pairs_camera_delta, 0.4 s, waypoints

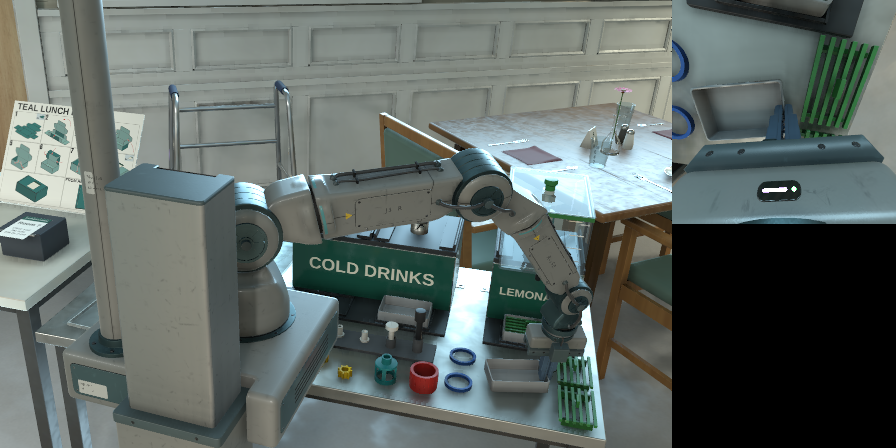R 438 312 1486, -3 82 58, 100 3 1, 2. Base. Camera 1620, 3 -91 -42

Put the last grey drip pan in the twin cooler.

position x=-3 y=-23 z=-8 grip=-2 | base forward=+0 left=+0 turn_left=+0.0
